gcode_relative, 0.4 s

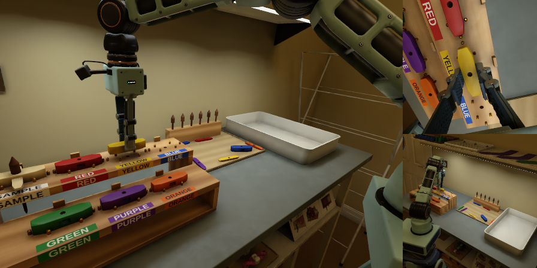R 645 142 179, -1 0 -100, 94 -35 -1, 25. Base. Camera 224 499 409, 46 -81 -36, -85 -52 7

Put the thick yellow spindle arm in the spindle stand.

G91 G1 X-0.6 Y0.3 Z-2.8 A0.0 B-0.3 C-0.2 S0.2
